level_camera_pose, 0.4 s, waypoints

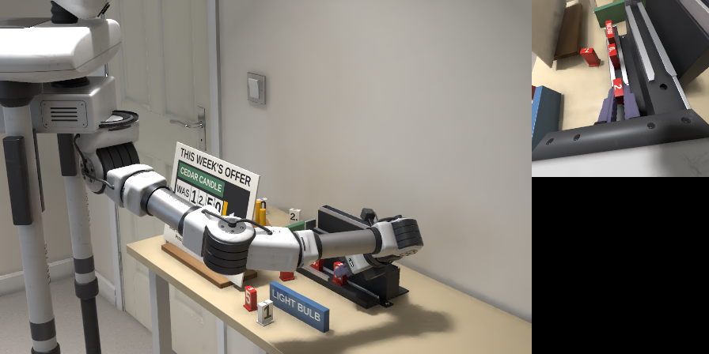R 171 704 1481, -47 63 62, 80 0 60, 13. Base. Camera 753, 0 31 95, 100 0 0
R543676620453563562580500560013 B500500500

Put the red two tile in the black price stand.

R539677625453563562580500560000
